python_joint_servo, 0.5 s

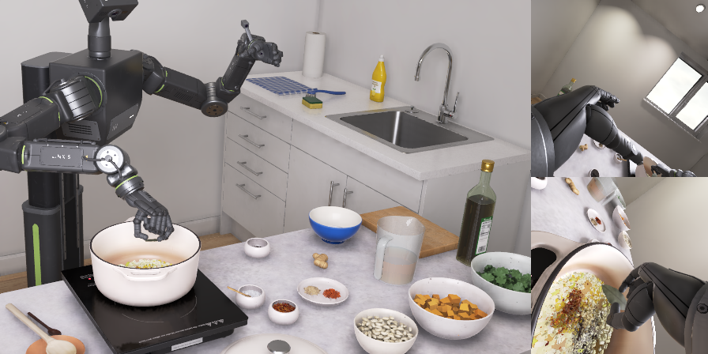R joints 117 107 -118 117 55 -54 14, 421 -524 157, 9 -30 -95, 100 1 9, 11, tips 14 22 91, 14 55 92, 6 36 58, -8 35 51, -18 34 47. L joints 52 42 -16 114 -85 51 -113, 493 100 471, -14 -99 -9, -97 15 -17, 81, tips 13 10 103, 18 -89 104, 3 -89 105, -11 -90 102, -24 -88 86. Torso joints 800. Camera 948 -1883 881, -19 91 -36, 97 23 7
right.servo_j([2.034, 1.875, -2.057, 2.037, 0.967, -0.934, 0.240])
right.gripper.move(0.011)
right.move_thumb(0.014, 0.022, 0.091)
right.move_index(0.014, 0.055, 0.092)
right.move_middle(0.006, 0.036, 0.058)
right.move_ring(-0.008, 0.035, 0.051)
right.move_little(-0.018, 0.034, 0.047)
left.servo_j([0.908, 0.727, -0.277, 1.991, -1.490, 0.889, -1.966])
left.gripper.move(0.081)
left.move_thumb(0.013, 0.010, 0.103)
left.move_index(0.018, -0.089, 0.104)
left.move_middle(0.003, -0.089, 0.105)
left.move_ring(-0.011, -0.090, 0.102)
left.move_little(-0.024, -0.088, 0.086)
torso.move(0.800)

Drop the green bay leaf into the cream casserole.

right.servo_j([2.008, 1.880, -2.098, 2.011, 0.934, -0.864, 0.252])
right.gripper.move(0.009)
right.move_thumb(0.014, 0.023, 0.090)
right.move_index(0.014, 0.053, 0.091)
right.move_little(-0.018, 0.034, 0.046)
